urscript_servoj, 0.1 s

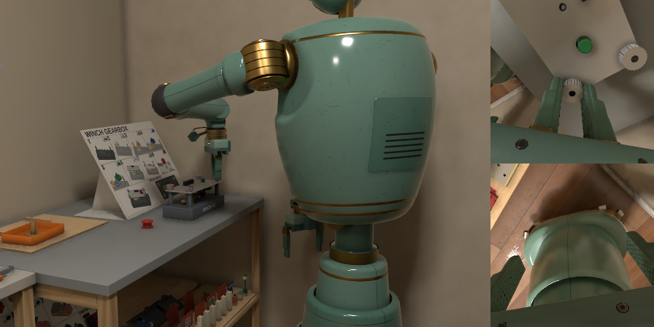R joints 5 2 -43 90 35 -107 76, 282 -39 683, 0 0 -100, 0 -100 0, 110. L joints 77 32 -86 88 105 -100 -9, 501 155 906, 0 -1 -100, 99 -12 0, 21. Torso joints 363. Base. Camera -1004 871 1202, 87 -47 -15, -48 -88 0
servoj([0.0787, 0.0345, -0.7418, 1.5750, 0.6026, -1.8620, 1.3337]) # right
rq_move(0) # right
servoj([1.3456, 0.5523, -1.5069, 1.5431, 1.8392, -1.7476, -0.1597]) # left
rq_move(207) # left
set_torso([0.363])
set_base([0.000, 0.000, 0.0000])

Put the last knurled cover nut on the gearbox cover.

servoj([1.3153, 0.5457, -1.4642, 1.5421, 1.8246, -1.7907, -0.6629]) # left
rq_move(255) # left
